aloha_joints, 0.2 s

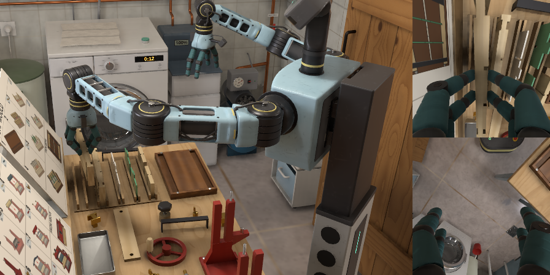R joints 85 34 -60 80 -100 115 132, 538 -206 229, 0 0 -100, 0 100 0, 112, tips 19 -66 131, 19 66 131, -19 66 131, -19 -66 131. L joints 91 43 -86 59 -92 93 -111, 596 342 136, 1 0 -100, -60 -80 0, 11, tips 19 14 130, 19 -14 131, -19 -14 131, -19 14 130. Torso joints 700. Base. Camera -449 1347 955, 46 -75 -48, -84 -54 4
[1.585, 0.744, -1.506, 1.032, -1.601, 1.624, -1.931, 0.10, 0.019, 0.014, 0.130, 0.019, -0.014, 0.131, -0.019, -0.014, 0.131, -0.019, 0.014, 0.130, 1.479, 0.601, -1.051, 1.394, -1.743, 2.014, 2.305, 1.00, 0.019, -0.066, 0.131, 0.019, 0.066, 0.131, -0.019, 0.066, 0.131, -0.019, -0.066, 0.131, 0.700, 0.000, 0.000, 0.000]

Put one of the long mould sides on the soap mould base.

[1.606, 0.839, -1.484, 1.349, -1.574, 1.678, -1.332, 0.00, 0.019, -0.008, 0.119, 0.019, 0.019, 0.110, -0.019, 0.020, 0.110, -0.019, -0.017, 0.112, 1.479, 0.600, -1.051, 1.393, -1.744, 2.013, 2.304, 1.00, 0.019, -0.066, 0.131, 0.019, 0.066, 0.131, -0.019, 0.066, 0.131, -0.019, -0.066, 0.131, 0.700, 0.000, 0.000, 0.000]
